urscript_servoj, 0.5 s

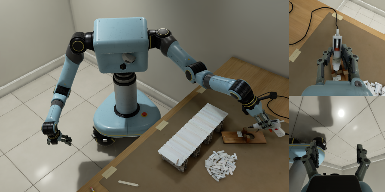R joints 27 26 89 26 -115 -1, 424 -406 402, -31 0 -95, 0 -100 0, 104. L joints 101 24 34 -29 -87 -135, 740 641 841, 20 65 -73, 96 -28 1, 25. Torso joints 114. Camera 1551 58 1764, -75 4 -67, 6 100 -1
servoj([0.4685, 0.4486, 1.5488, 0.4454, -2.0076, -0.0091]) # right
rq_move(0) # right
servoj([1.7545, 0.4120, 0.5891, -0.4980, -1.5101, -2.3498]) # left
rq_move(194) # left
set_torso([0.114])

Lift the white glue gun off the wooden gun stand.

servoj([0.4686, 0.4480, 1.5489, 0.4442, -2.0078, -0.0095]) # right
servoj([1.7187, 0.4467, 0.5505, -0.4439, -1.4262, -2.3632]) # left
rq_move(227) # left
